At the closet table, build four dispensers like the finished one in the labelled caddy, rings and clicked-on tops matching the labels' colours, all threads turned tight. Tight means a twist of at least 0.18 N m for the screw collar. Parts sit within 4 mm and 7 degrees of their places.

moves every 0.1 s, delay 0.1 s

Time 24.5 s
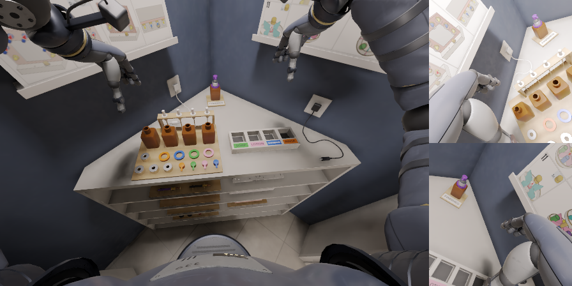C552 R550550361500600500496500600096t515488623i521606624m504606625r487607622l472604602e608547302 L445553334500600500504500400096t515512623i521394624m504394625r487393622l472396602e376535280

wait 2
Ri501500500r500489501l500498501
Ri502500500m501500500r500458494l502476507
Rm502500500r502437467l506446496
Rm502500500r503451448l507440468
Ri501500500r502479458l505464455
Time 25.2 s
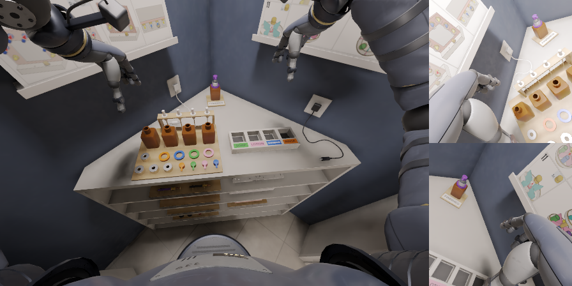C552 R550550361500600500496500600096t515488623i523605624m505606625r489548601l476560605e608547302 L445553334500600500504500400096t515512623i521394624m504394625r487393622l472396602e376535280

Rl501490466
Rl500501485
Rt500501500i500499500m500499500r500501495
Rt500509501i500488501m500491500l501501497 L502497503502500499500
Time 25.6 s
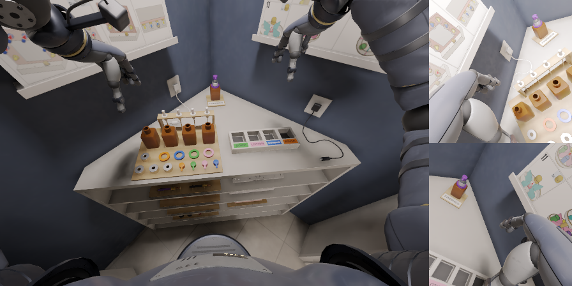C552 R550550361500600500496500600096t515488623i524605624m506606625r490539570l478539562e608547302 L445553334500600500504500400096t515512623i521394624m504394625r487393622l472396602e376535280

R499501500t500511501i500485501m500488500e502496498 L506493508505501497500
R499502499t500514501i500487500m500488500l500500499e503494497 L512487514510503494500
R499502499t500512500i500489500m500488500e503495497 L516481518514504492500
R498503498t500512500i500488500m500488500e502497498 L518477520516504490500
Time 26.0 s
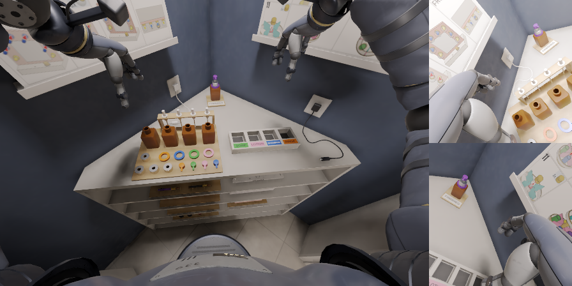C552 R550550361500600500496500600074t515502624i524589625m506593625r490540566l479539560e609546301 L449549338506599510502510401096t515512623i521394624m504394625r487393622l472396602e377536281

R496505498t500513500i500488500m500488500 L518475520516504489500
R495506498t500511500i500495500m500488500 L517474518516504489500
R495507498t500503500i500496500m500495500 L515473515516504489500
R494508498t500502500m500496500 L513473513516504489500
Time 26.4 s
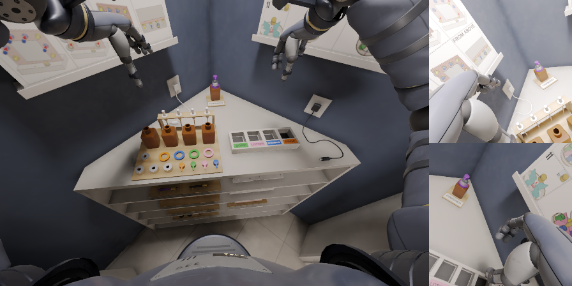C552 R548553360500600500496500600046t515516624i524577625m506577625r490540566l478539560e609546301 L457538347522592532499533406096t515512623i521394624m504394625r487393622l472396602e377537282

R493510497t500504499i500497499m500497499 L512472512516504489500
R492511497t502524495i499488498m500488497r500500498l501500498 L510471510516504489500
R492511497t500507499i500496500m500496499r500500499l501500500 L509471508516505489500
R492512497t499495501i500503501m500503501r500500501 L507471506516505489500
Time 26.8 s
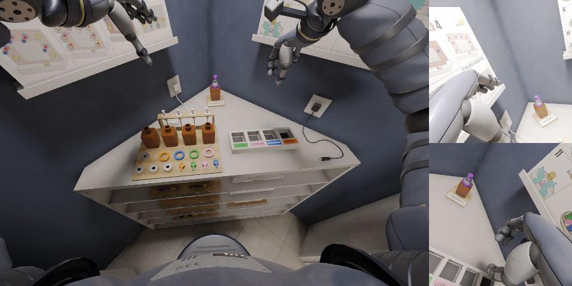C552 R545557359500600500496500600024t516529622i523569624m506569624r490540565l479539559e609548302 L462525353539577550501554416096t515512623i521394624m504394625r487393622l472396602e377540282

R492512496l500500501 L505472505515504489500e496506496
R492511497 L503471503515504489500
R491511497 L501472501516504489500
R491512496 L498473499516503489500
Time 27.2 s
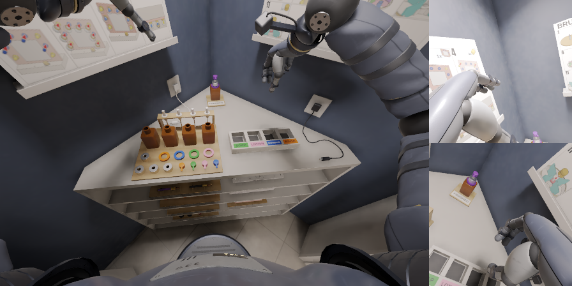C552 R542562358500600500496500600040t514520624i523574625m506574625r490540566l479539560e608550302 L465512355553557562506571430096t515512623i521394624m504394625r487393622l472396602e375544281

R491512496 L496474497516503489500
R492512497 L495476494516504489500
R492512497 L493478492516504489500
R492512496500501500500 L490479491516503489500
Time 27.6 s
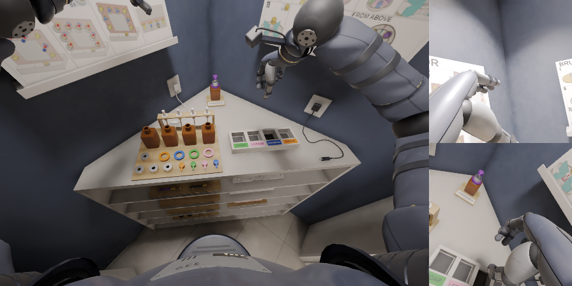C552 R538567357500600500496500600040t514519624i523574625m506575625r490540566l479539560e607553303 L463500354564532570515584448096t515512623i521394624m504394625r487393622l472396602e374551280

R492511496 L488481489516502489500
R492511497 L487484486516502490500
R491512497 L487486484516503490500
R491512496 L486489481516503490500
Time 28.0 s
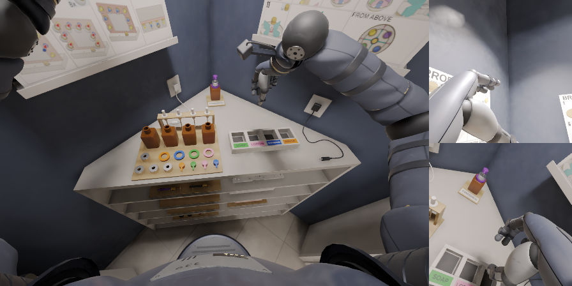C552 R535572355500600500497500600040t514519624i523574625m506575625r490540566l479539560e606555304 L458491349569505572527591468096t515512623i521394624m504394625r487393622l472396602e374562279

R492511497 L486492478517503490500
R492511497 L486495475517503490500e516547501
R492511497 L486497472517503490500
R493510497 L486499469517503490500
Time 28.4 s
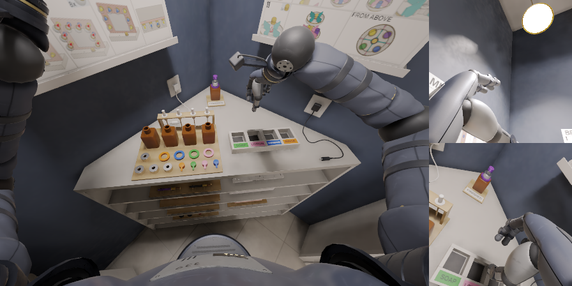C552 R531577354500600500497500600040t514519624i523574625m506575625r490540566l479539560e604557305 L452487338571478567539592489096t515512623i521394624m504394625r487393622l472396602e380581278

R494508497 L487501466517503489500
R495507498 L488503464516503489500
R496507498 L489504461516504490500
R497505498 L490505459516504490500
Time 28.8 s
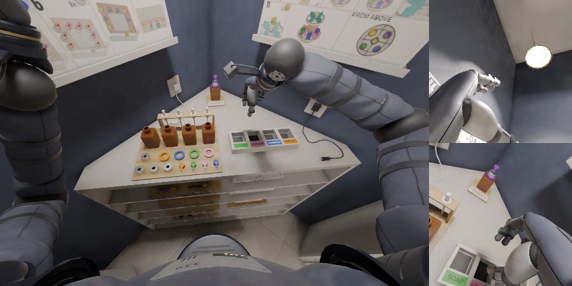C552 R528581353500600500497500600040t514519624i523574625m506575625r490540566l479539560e603559306 L447487323569453555552585508096t515512623i521394624m504394625r487393622l472396602e398604279

R498504499 L490506457516505489500
R498503499 L492505461514505490500
L494504470511504492500
L497502481507503495500
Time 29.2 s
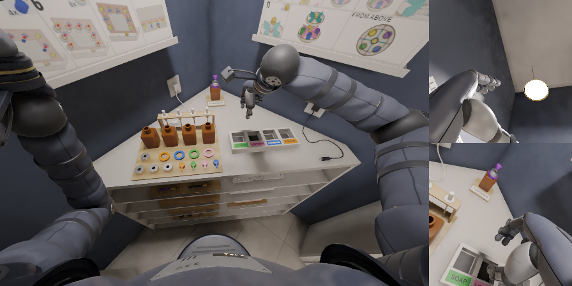C552 R527582352500600500497500600040t514519624i523574625m506575625r490540566l479539560e602559306 L442489306563433539564574522096t515512623i521394624m504394625r487393622l472396602e419617278

hold
R499500500
hold
hold
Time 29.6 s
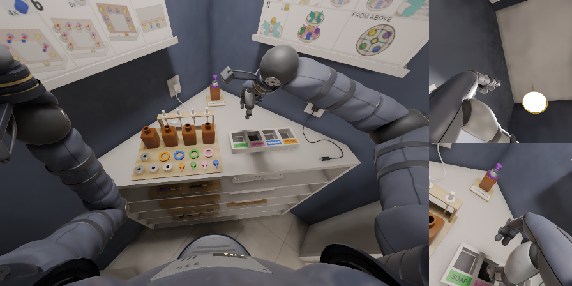C552 R527582352500600500497500600040t514519624i523574625m506575625r490540566l479539560e602559306 L442489302562430535567571524096t515512623i521394624m504394625r487393622l472396602e423618278

L500500500 B500500506
B500500520
L499500499 B500500538
R498500500 L497500499 B500500553
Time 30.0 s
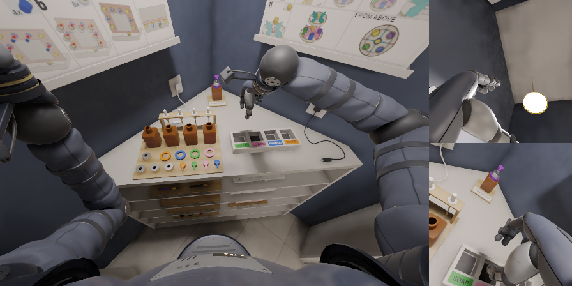C552 R527582352500600500497500600040t514519624i523574625m506575625r490540566l479539560e600559308 L442489302562430535567571523096t515512623i521394624m504394625r487393622l472396602e421618277

R497500500 B500500561
B500500560
B500500550
B500500534
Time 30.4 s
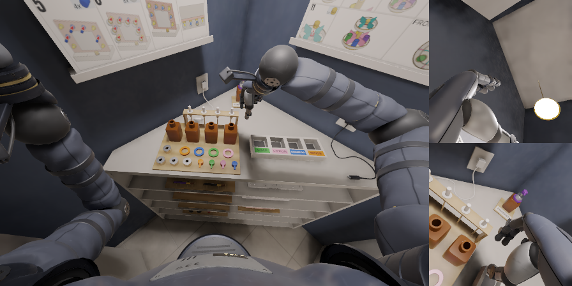C552 R527582352500600500497500600040t514519624i523574625m506575625r490540566l479539560e601559308 L441489302562430535567571523096t515512623i521394624m504394625r487393622l472396602e422618277

B500500515
R503500500
hold
hold
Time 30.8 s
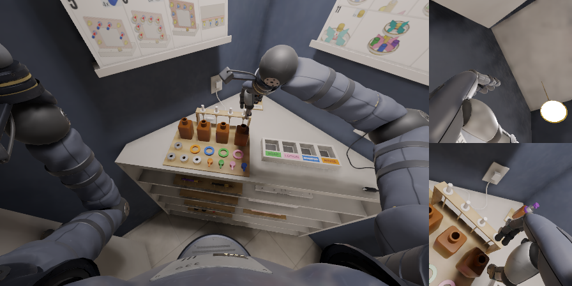C552 R527582352500600500497500600040t514519624i523574625m506575625r490540566l479539560e602559306 L441489302562430535567571523096t515512623i521394624m504394625r487393622l472396602e422618278

L500500500
hold
hold
hold
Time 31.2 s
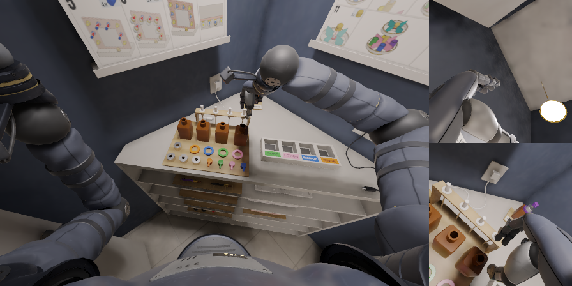C552 R527582352500600500497500600040t514519624i523574625m506575625r490540566l479539560e602559306 L442489302562430535567571523096t515512623i521394624m504394625r487393622l472396602e422618278

R500495500
R500493500500501500500
R500502500500504500500
R500514500500507500500
R500524500500510500500
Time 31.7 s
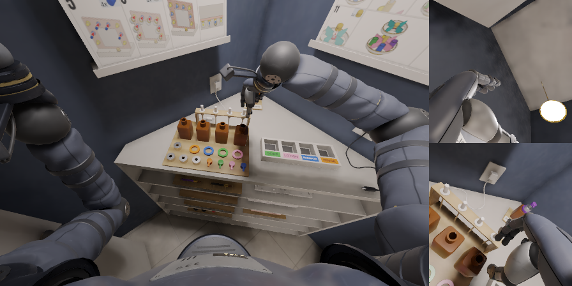C552 R527582353500600500501500600040t514519624i523574625m506575625r490540566l479539560e602560307 L442489302562430535567571523096t515512623i521394624m504394625r487393622l472396602e423618278

R501527500500511500500
R500523500500508500500
R500517500
R500508500
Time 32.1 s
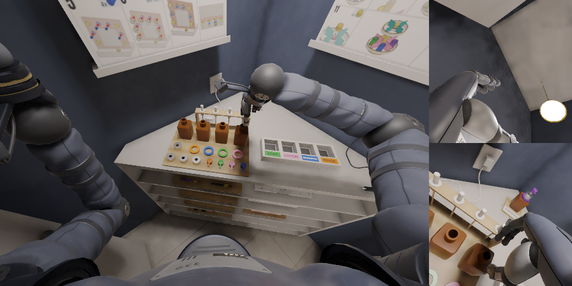C552 R527593352500600500513500599040t514519624i523574625m506575625r490540566l479539560e600564307 L442489302562430535567571523096t515512623i521394624m504394625r487393622l472396602e422618278

hold
R500500499
hold
R500501500t501504500i500496500m500496500
R500504500t501505500i500495500m500495500
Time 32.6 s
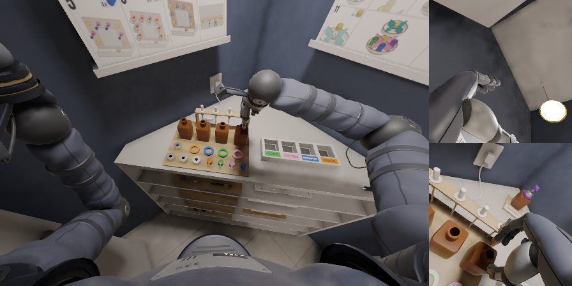C552 R527594352500600500513500599038t515520624i523573625m506574625r490540566l479539560e600564307 L442489302562430535567571523096t515512623i521394624m504394625r487393622l472396602e422618278

R500509500t500505500i500495500m500495500
R499513500t500504500i500495500m500495500
R499515500t500504500i500495500m500495500
R500515500t500504500i500495500m500495500
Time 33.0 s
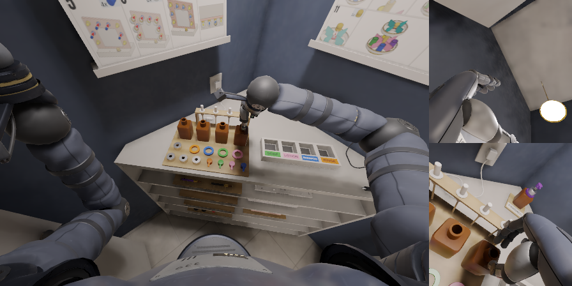C552 R527599352500600500513500599026t515526624i523566625m506567625r490540566l479539560e601567306 L442489302562430535567571523096t515512623i521394624m504394625r487393622l472396602e422618278

R500512500t500504500i500495500m500495500
R500507500t500504500i500495500m500495500
Rt500499500i500494500m501500500
Rt500505499i500498499m500498499r500500499
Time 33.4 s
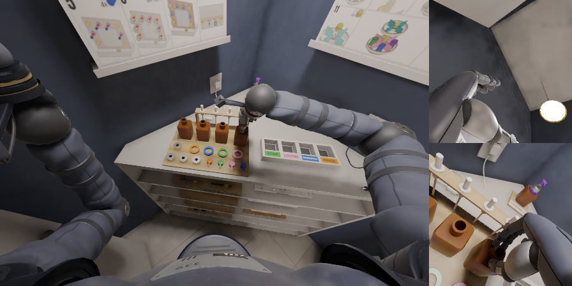C552 R527602353500600500513500599020t515527625i524561626m506563626r490540566l479539560e601568306 L442489302562430535567571523096t515512623i521394624m504394625r487393622l472396602e422618278

Rt501511497i499497498m500496498r500500497l500500498
Rt501512497l501500497
Rt501510497r500500497
Ri500496499m500495498r500500497l501501497
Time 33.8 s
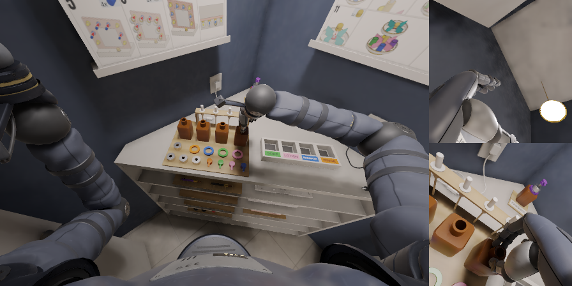C552 R527603353500600500513500599018t515529624i523561625m506563625r490540563l479539557e601568305 L442489302562430535567571523096t515512623i521394624m504394625r487393622l472396602e422618278

Rm500494498r500500497
R500498500r500500497l500500498
R501492499r500500497l500500498
R505484499
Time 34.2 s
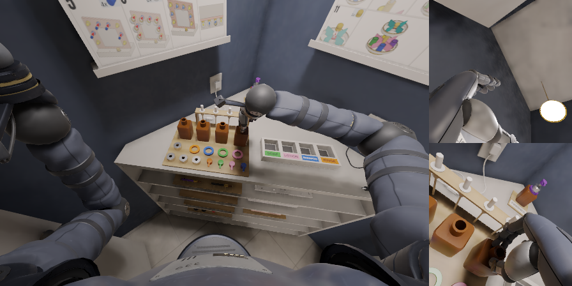C552 R527601352500600500513500599018t516529624i524561625m507563625r490540560l479540554e601568305 L442489302562430535567571523096t515512623i521394624m504394625r487393622l472396602e422618278

R519477496r500501498l500501498
R534475492
R546480489
R552487488500501500500r500501499l500501499
